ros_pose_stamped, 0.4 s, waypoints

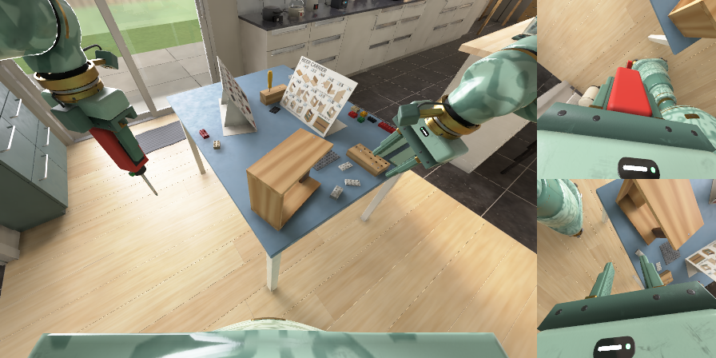R 418 -256 401, 23 24 -94, 90 32 30, 45. L 403 280 445, 1 0 -100, -28 -96 -1, 42. Base. Head 0 50. Camera 109 0 712, 64 0 -77, 0 -100 0
right_pose: {position: {x: 0.4184, y: -0.2562, z: 0.4011}, orientation: {x: 0.558, y: 0.812, z: 0.169, w: 0.027}}
right_gripper: {position: 0.0454}
left_pose: {position: {x: 0.4034, y: 0.2801, z: 0.4453}, orientation: {x: -0.990, y: 0.142, z: -0.003, w: 0.002}}
left_gripper: {position: 0.0418}
base: {forward: 0.0000, left: 0.0000, turn_left: 0.000}
head: {pan: -0.001, tilt: 0.874}

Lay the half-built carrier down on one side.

right_pose: {position: {x: 0.4415, y: -0.2259, z: 0.3383}, orientation: {x: 0.457, y: 0.804, z: 0.371, w: 0.082}}
left_pose: {position: {x: 0.4032, y: 0.2797, z: 0.4464}, orientation: {x: -0.990, y: 0.142, z: -0.003, w: 0.003}}
left_gripper: {position: 0.0318}
